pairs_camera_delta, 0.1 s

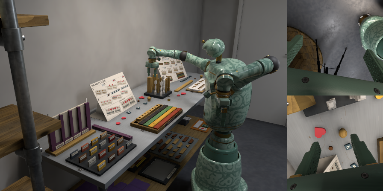R 74 -180 2252, 0 93 36, 83 21 -53, 54. L 392 117 1305, -1 94 34, 7 -34 94, 110. Base. Camera 839, 0 -94 -35

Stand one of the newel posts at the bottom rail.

R: position x=+0 y=+0 z=+0 | L: position x=+0 y=+0 z=+0 | base forward=-5 left=-26 turn_left=+1.5
